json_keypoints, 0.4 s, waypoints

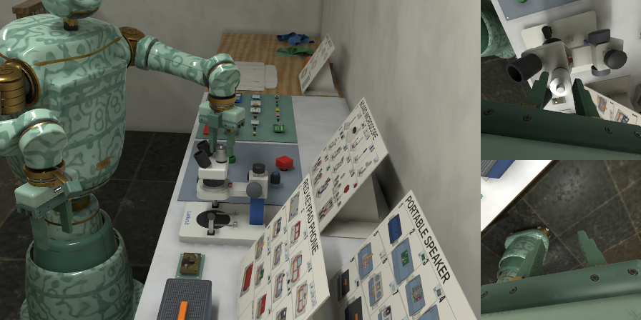R 436 -464 238, 0 0 -100, 0 -100 0, 53. L 525 38 234, 1 1 -100, 100 -3 1, 39. Base. Camera 1117 -1066 826, -39 81 -44, 89 45 3
{"right": {"points": [436.0, -464.1, 357.9, 436.3, -427.6, 237.9, 436.2, -500.4, 237.9]}, "left": {"points": [523.8, 37.6, 353.8, 554.4, 37.5, 234.1, 495.6, 39.5, 233.5]}, "base": [0.0, 0.0, 0.000]}

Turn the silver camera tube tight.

{"right": {"points": [436.1, -464.0, 357.9, 436.4, -427.3, 237.9, 436.3, -500.6, 237.8]}, "left": {"points": [524.0, 37.5, 354.0, 556.6, 41.3, 234.3, 493.1, 35.7, 233.8]}}
